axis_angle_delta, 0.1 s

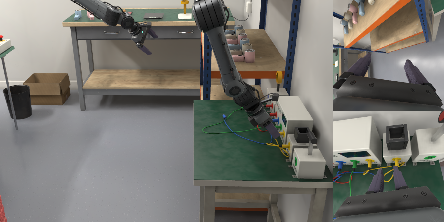R 197 -592 93, 53 -33 -78, -53 -85 0, 30. L 212 269 257, 71 0 -71, -66 -35 -66, 94. Base. Camera -935 -1464 833, 53 74 -42, 81 -59 -2

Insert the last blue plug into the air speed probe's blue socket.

right position: 0.9 4.5 1.0; rotation: -0.03 -0.05 1.00 12.5
left position: 0.0 0.0 0.0
base: 0.0 0.0 0.0
